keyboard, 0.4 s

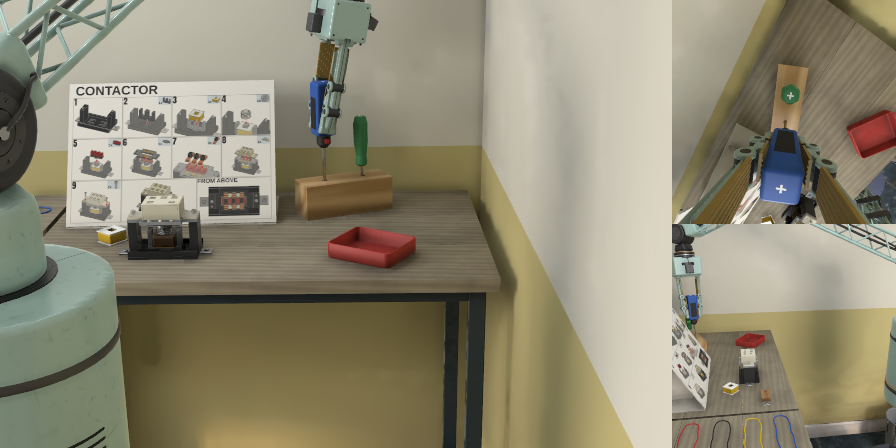R -33 439 2016, -17 98 -7, 38 0 -92, 41. Base. Camera 637, -1 31 95, 100 2 0

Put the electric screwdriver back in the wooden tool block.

> f40 x16
